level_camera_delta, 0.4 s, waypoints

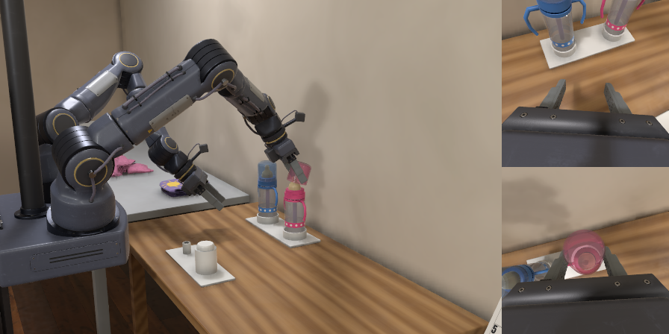R 123 409 1606, 47 87 15, 30 1 -96, 57. L -102 504 1681, 71 71 0, 0 0 -100, 66. Base. Camera 595, 0 23 97, 100 2 0

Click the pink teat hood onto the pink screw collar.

R500514500499500500489 B500500500
